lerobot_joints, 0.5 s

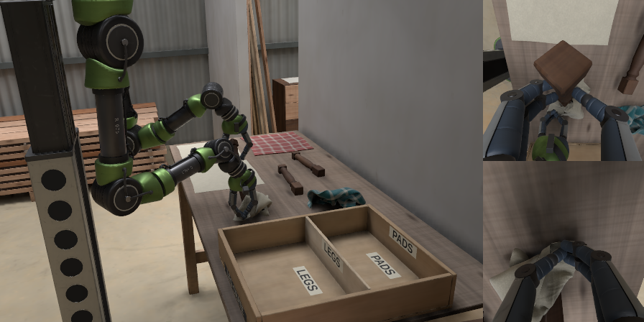R joints -28 -12 112 -21 -65 -147, 420 -82 20, 0 0 -100, -100 4 0, 0, tips 0 -3 145, 12 4 147, -12 6 146. L joints -22 -4 127 -12 -85 -165, 448 97 152, 0 0 -100, 100 -7 0, 21, tips 0 21 145, 12 -19 146, -12 -15 146. Torso joints 704. Base. Camera 100 -1339 685, 23 91 -35, 96 -26 -4
{"right_j1.pos": -27.8, "right_j2.pos": -12.0, "right_j3.pos": 111.9, "right_j4.pos": -20.8, "right_j5.pos": -65.4, "right_j6.pos": -147.2, "right_grip.pos": 0, "right_thumb_x.pos": 0.0, "right_thumb_y.pos": -3.3, "right_thumb_z.pos": 145.0, "right_index_x.pos": 11.5, "right_index_y.pos": 4.3, "right_index_z.pos": 146.6, "right_middle_x.pos": -11.5, "right_middle_y.pos": 5.9, "right_middle_z.pos": 146.1, "left_j1.pos": -22.1, "left_j2.pos": -3.9, "left_j3.pos": 127.2, "left_j4.pos": -11.7, "left_j5.pos": -84.8, "left_j6.pos": -165.0, "left_grip.pos": 16, "left_thumb_x.pos": 0.0, "left_thumb_y.pos": 20.8, "left_thumb_z.pos": 144.5, "left_index_x.pos": 11.5, "left_index_y.pos": -19.3, "left_index_z.pos": 145.9, "left_middle_x.pos": -11.5, "left_middle_y.pos": -14.5, "left_middle_z.pos": 145.6, "t1.pos": 704.4, "forward.pos": 0.0, "left.pos": 0.0, "turn_left.pos": 0.0}

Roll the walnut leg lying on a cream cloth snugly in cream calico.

{"right_j1.pos": -28.7, "right_j2.pos": -11.5, "right_j3.pos": 110.8, "right_j4.pos": -21.4, "right_j5.pos": -65.1, "right_j6.pos": -146.1, "right_grip.pos": 0, "right_thumb_x.pos": 0.0, "right_thumb_y.pos": 0.6, "right_thumb_z.pos": 143.1, "right_index_x.pos": 11.5, "right_index_y.pos": 0.0, "right_index_z.pos": 144.7, "right_middle_x.pos": -11.5, "right_middle_y.pos": 3.5, "right_middle_z.pos": 145.2, "left_j1.pos": -22.0, "left_j2.pos": -4.0, "left_j3.pos": 127.3, "left_j4.pos": -11.4, "left_j5.pos": -84.8, "left_j6.pos": -165.2, "left_grip.pos": 5, "left_thumb_x.pos": 0.0, "left_thumb_y.pos": 3.0, "left_thumb_z.pos": 137.5, "left_index_x.pos": 11.5, "left_index_y.pos": -1.2, "left_index_z.pos": 138.9, "left_middle_x.pos": -11.5, "left_middle_y.pos": -5.1, "left_middle_z.pos": 142.2, "t1.pos": 704.5, "forward.pos": 0.0, "left.pos": 0.0, "turn_left.pos": 0.0}
